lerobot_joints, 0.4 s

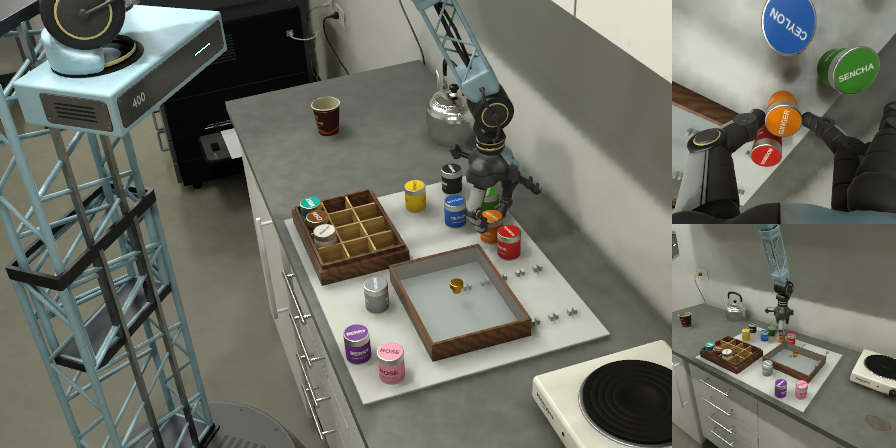R joints -40 80 -3 76 10 23 -39, 633 455 71, 1 3 -100, 35 93 3, 47, tips 0 -37 176, 30 125 157, 0 33 178, -30 125 157. Torso joints 916. Base. Camera 1079 -1110 1204, -39 72 -57, 91 41 -10
{"j1.pos": -39.9, "j2.pos": 79.9, "j3.pos": -2.8, "j4.pos": 76.3, "j5.pos": 9.9, "j6.pos": 22.5, "j7.pos": -38.9, "grip.pos": 31, "thumb_x.pos": 0.0, "thumb_y.pos": -36.9, "thumb_z.pos": 176.0, "index_x.pos": 30.3, "index_y.pos": 125.0, "index_z.pos": 156.5, "middle_x.pos": 0.0, "middle_y.pos": 33.4, "middle_z.pos": 178.0, "ring_x.pos": -30.3, "ring_y.pos": 124.5, "ring_z.pos": 156.7, "t1.pos": 915.9, "forward.pos": 0.0, "left.pos": 0.0, "turn_left.pos": 0.0}

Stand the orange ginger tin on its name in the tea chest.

{"j1.pos": -39.9, "j2.pos": 79.3, "j3.pos": -2.8, "j4.pos": 76.9, "j5.pos": 9.8, "j6.pos": 22.5, "j7.pos": -38.9, "grip.pos": 19, "thumb_x.pos": 0.0, "thumb_y.pos": -21.0, "thumb_z.pos": 171.9, "index_x.pos": 30.3, "index_y.pos": 118.0, "index_z.pos": 162.5, "middle_x.pos": 0.0, "middle_y.pos": 11.1, "middle_z.pos": 171.2, "ring_x.pos": -30.3, "ring_y.pos": 117.3, "ring_z.pos": 163.0, "t1.pos": 915.9, "forward.pos": 0.0, "left.pos": 0.0, "turn_left.pos": 0.0}
